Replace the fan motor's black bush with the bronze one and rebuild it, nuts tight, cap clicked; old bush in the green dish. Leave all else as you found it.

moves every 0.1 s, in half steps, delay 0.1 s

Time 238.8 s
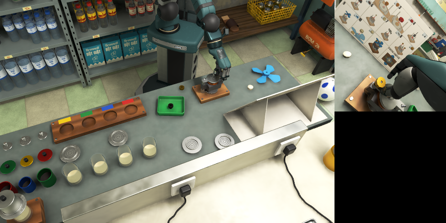C552 R561720471500600501543501410016t513524625i515567625m506543574e511627567

R551498514498488501500t508503500i500501500
R522500532t510509499
R481500558t506513499
R460496538499504498500t501504499
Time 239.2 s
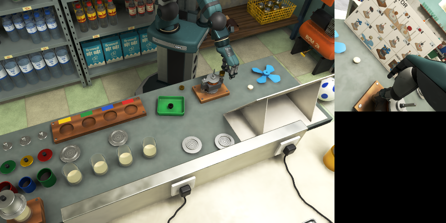C552 R569719475499600500549500413022t515519625i515569626m506543574e512627568

R458498498500510500500t498500500
R454504482503512501500
R445502486503512501500
R475500465500508500500i499490499
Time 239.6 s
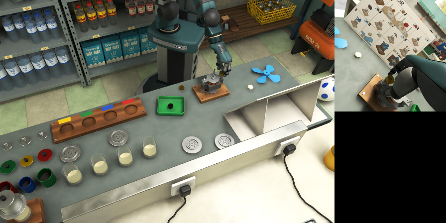C552 R561719479500600500545500411019t516526624i516577626m506543574e508625574

R516500439500502500500i500490499
R538504461501496502500i500497500
R539500506500492500500i500501500
R547496520497490499500
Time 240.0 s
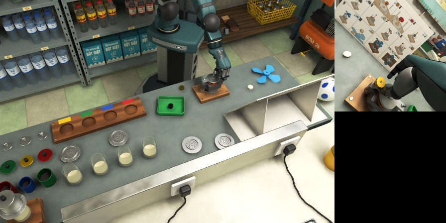C552 R561720471500600501543501410016t513524624i515567625m506543574e511627567

R552498511499490498500t507503500i500501500
R523500534500492500500t509509500
R481500560t506512499
R460496538499504498500t501504500
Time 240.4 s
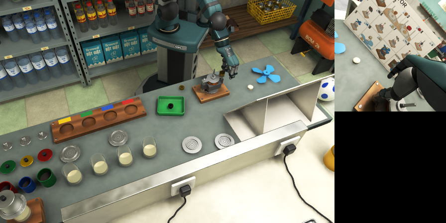C552 R568720476499600500549501413019t515522625i515569625m506543574e512627568

R457500496500510500500t499500500
R453504480502512499500t498499500
R444502484503512501500
R473500466500508500500t499499500i499490499
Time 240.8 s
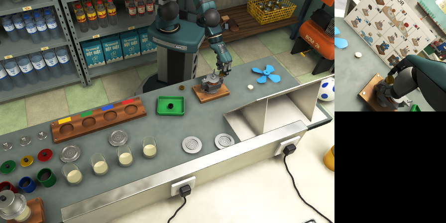C552 R561719479500600500545500411020t516526624i516577626m506543574e508625574

R517500441500502500500i500490499
R538502461501496502500i500498500
R540500503500490500500
R546496518497488499500i500502500
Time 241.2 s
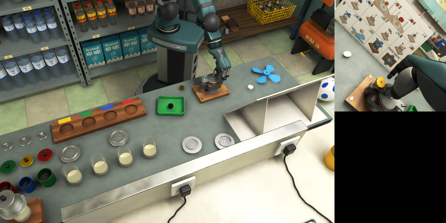C552 R561720471500600501543501410016t513524625i515567625m506543574e511627567

R551500514499490498500t507504500
R523500534500494500500t509510500
R483500559t506513499
R460496538499504498500t501504499
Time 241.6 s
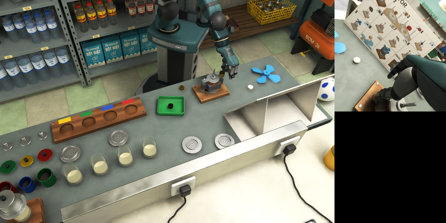C552 R568720476500600500549501413019t515522625i515569625m506543574e512627568

R457498496500510500500t499500500
R453502480503512501500t498498500
R444502484503512501500i499496499
R475502465500508500500i500490499
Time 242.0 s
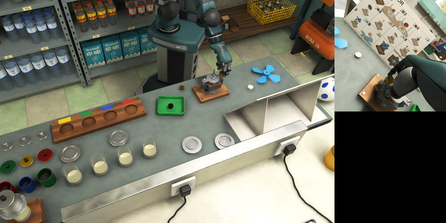C552 R561719479500600500545500411019t516526624i515577626m506543574e509625573

R517500441i500491499
R538502461500496500500i500498500
R535500507500492500500i500501500
R517496530
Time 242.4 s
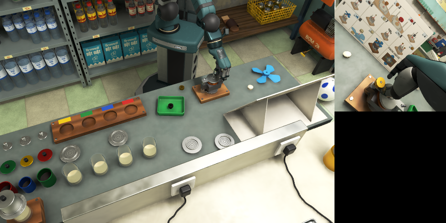C552 R561720471500600501543501410016t513524624i515567625m506543574e511627567

R503498527t507503500
R496500517500498500500t506504500
Rt502502500
R498502501500500500500
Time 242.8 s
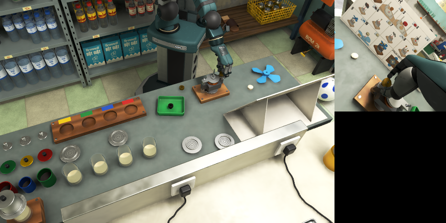C552 R562719476500600500545500411016t516525624i515569625m506543574e510626570

R500502500t499500500
R502500504
R516500517500494500500
R525500529500492500500
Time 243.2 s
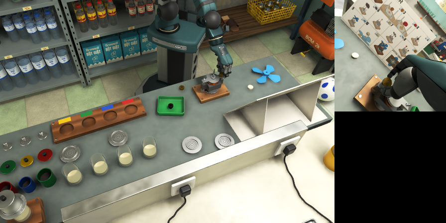C552 R563719477500600500545500411016t516525624i515569625m506543574e510626570

R501498517500498500500
R467498498500508500500
R448500494500512500500
R447502492500512500500
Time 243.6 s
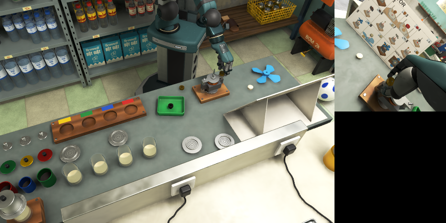C552 R563719479500600500546500411018t516525624i516573626m506543574e509625573

R477500466i500490499
R517500441i501492499
R539502462501496502500i500498500
R541500505500492500500
